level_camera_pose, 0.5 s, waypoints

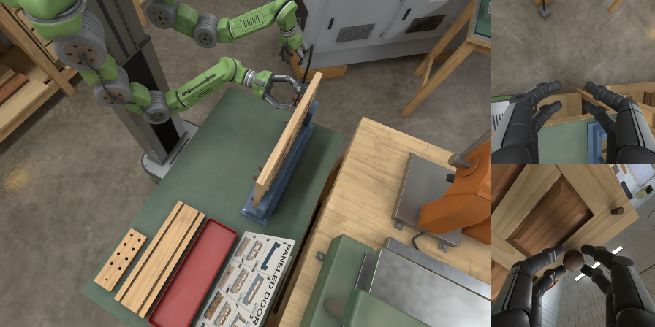R 171 670 560, 88 0 -47, 36 -66 67, 25, tips 19 -21 147, 18 20 146, -18 20 146, -18 -20 146. L 225 803 885, 34 93 10, 82 -25 -51, 35, tips 19 25 146, 18 -26 147, -18 -26 147, -18 25 147. Base. Camera 972, 1 91 42, 100 -1 0
R543667390588500453536434567025t500500500i500500500m500500500r500500500 L556701471534593510582475449035t500500500i500500500m500500500r500500500 B500500500

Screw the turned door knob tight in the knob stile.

R543667390588500453536435567024t499501500 Lr500499500
